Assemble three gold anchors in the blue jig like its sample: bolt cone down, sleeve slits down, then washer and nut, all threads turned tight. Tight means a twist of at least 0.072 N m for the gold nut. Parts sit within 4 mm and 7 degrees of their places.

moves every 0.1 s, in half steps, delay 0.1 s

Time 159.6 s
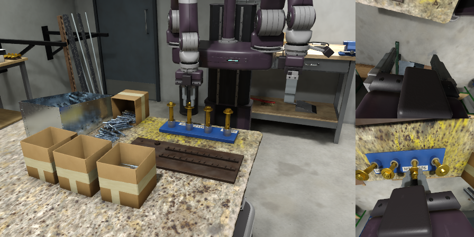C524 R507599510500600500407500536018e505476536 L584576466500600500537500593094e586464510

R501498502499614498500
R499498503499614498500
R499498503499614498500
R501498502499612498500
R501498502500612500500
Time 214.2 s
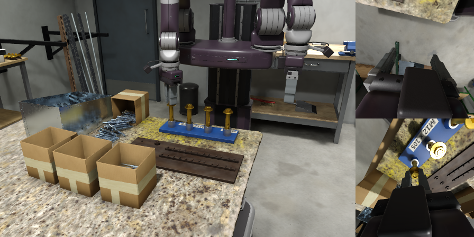C524 R490599516500600500554500416019e493474537 L583576466500600500537500593094e586465510

R499500503500500500500
R499500503500528500500
R501500502500574500492
R501500502499604498500
R499500503499612498500
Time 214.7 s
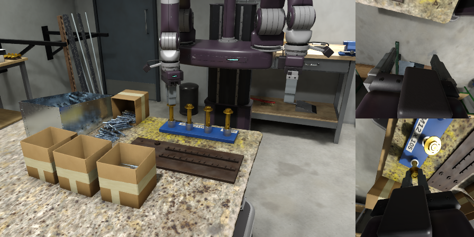C524 R490599516500600500522500402018e493474537 L583576466500600500537500593094e586465510

R499500503499614498500
R501500502499614498500
R501500502500612500500
R501500502499612498500
R501500502499616498500
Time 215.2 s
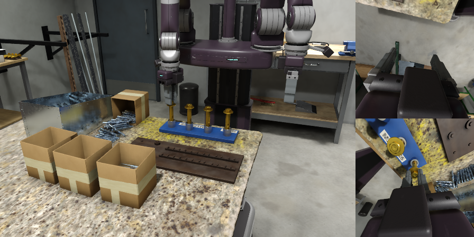C524 R490599516500600500424500435018e493474537 L583576466500600500537500593094e586465510

R499500503499614498500
R499500503499614498500
R501500502499614498500
R501500502499612498500
R501500502499612498500
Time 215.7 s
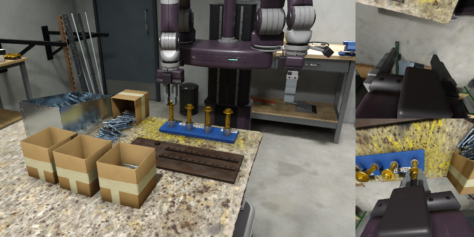C524 R490600516500600500408500538018e493474537 L583576466500600500537500593094e586465510

R501500502499614498500
R501498502499614498500
R501498502499614498500
R501498502499612498500
R501498502497614499500
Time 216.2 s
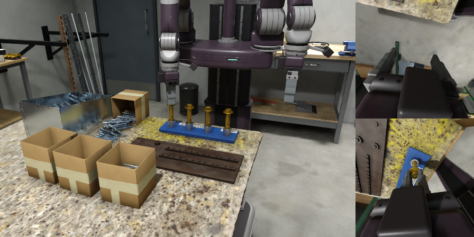C524 R490600516500600500491500600018e493474537 L583576466500600500537500593094e586465510

R501498502497614499500
R501498502499614498500
R501498502499614498500
R501498502500612500500
R501498502500612500500
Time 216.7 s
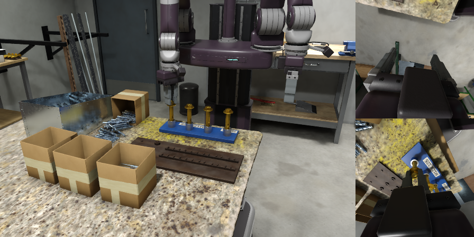C524 R490600516500600500584500554018e493474537 L583576466500600500537500593094e586465510

R501498502500588500500
R499498503498544501500
hold
hold
hold
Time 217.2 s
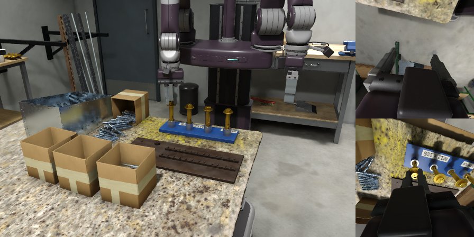C524 R490600516500600500600500506018e493474537 L584576466500600500537500593094e586465510

R499498503500500500511
hold
hold
R501500502
R501500502500472500500
R499498503500426500500
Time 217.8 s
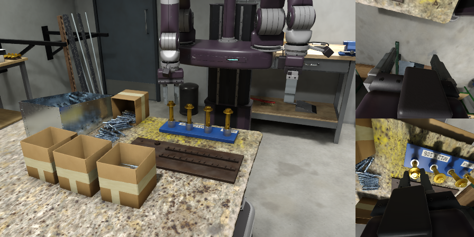C524 R490600516500600500600500505029e493474537 L583576466500600500537500593094e586465510

R499498503500398500500
R501498502500388500500
R501500502500386500500
R499500503500388500500
R499498503499388503500
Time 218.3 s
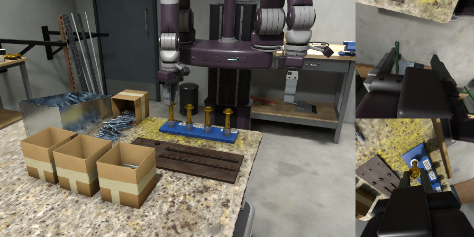C524 R490600516500600500557500582029e493474537 L583576466500600500537500593094e586465510

R499498503499386503500
R501498502500384500500
R501498502502388499500
R499498503501388502500
R499500503501384502500
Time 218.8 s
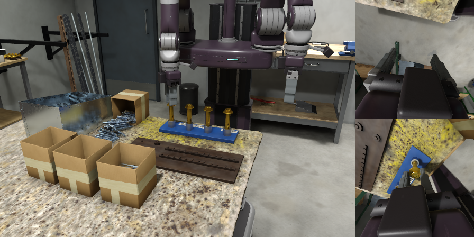C524 R490600516500600500454500589029e493474537 L583576466500600500537500593094e586465510

R499500503500386500500
R501498502500386500500
R501498502501388502500
R499498503501388502500
R499498503500386500500
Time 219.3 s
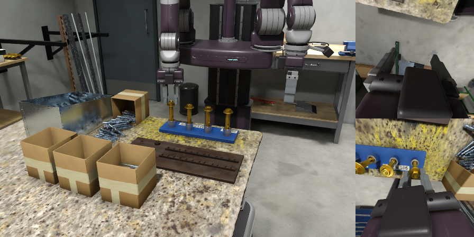C524 R490600516500600500400500499029e493474537 L583576466500600500537500593094e586465510

R500500504500386500500
R500500504499388503500
R499498503499386503500
R501498502500388500500
R501498502500388500500
